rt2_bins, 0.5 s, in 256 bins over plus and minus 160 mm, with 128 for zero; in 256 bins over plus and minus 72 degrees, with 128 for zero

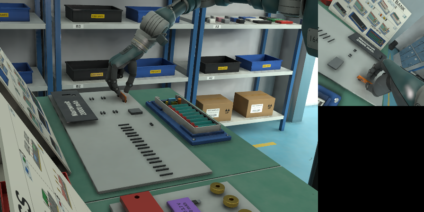R 579 -303 41, 1 2 -100, 100 -1 1, 13, tips 15 33 124, 24 61 125, 6 61 125, -9 40 66, -21 39 59. Base. Camera 987 770 419, -42 -84 -35, -90 42 7

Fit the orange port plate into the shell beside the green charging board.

0 128 128 123 128 128 128 255 128 133 128 128 122 128 128 123 128 128 128 128 128 128 128 128 128 128
